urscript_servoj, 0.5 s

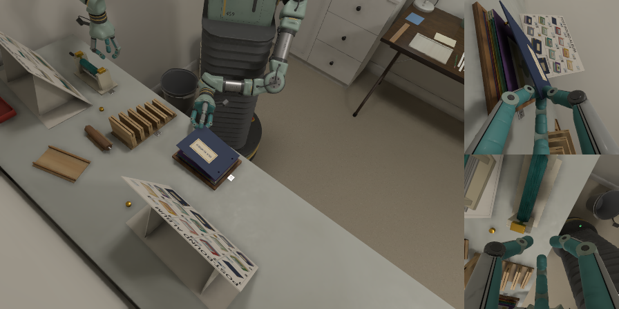R joints 78 103 -79 120 -122 107 29, 263 -530 156, 0 0 -100, -69 73 1, 31, tips 0 -24 147, 20 12 146, -20 12 147. L joints 44 -3 -92 87 105 105 67, 544 -129 79, 99 -7 -7, 8 15 99, 0, tips 0 9 146, 5 -4 145, -5 -4 144. Torso joints 361. Base. Camera 1270 -103 968, -56 9 -82, -2 99 12
servoj([1.3545, 1.8053, -1.3701, 2.0938, -2.1252, 1.8663, 0.5110]) # right
rq_move(199) # right
set_thumb([0.000, -0.024, 0.147]) # right
set_index([0.020, 0.012, 0.146]) # right
set_middle([-0.020, 0.012, 0.147]) # right
servoj([0.7669, -0.0503, -1.5973, 1.5213, 1.8250, 1.8348, 1.1650]) # left
rq_move(255) # left
set_thumb([0.000, 0.009, 0.146]) # left
set_index([0.005, -0.004, 0.145]) # left
set_middle([-0.005, -0.004, 0.144]) # left
set_torso([0.361])
set_base([0.000, 0.000, 0.0000])

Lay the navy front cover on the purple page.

rq_move(198) # right
set_thumb([0.000, -0.025, 0.146]) # right
servoj([0.7636, -0.0500, -1.5988, 1.5124, 1.8271, 1.8239, 1.1855]) # left
rq_move(203) # left
set_thumb([-0.003, -0.017, 0.127]) # left
set_index([-0.013, 0.021, 0.124]) # left
set_middle([0.022, 0.013, 0.119]) # left
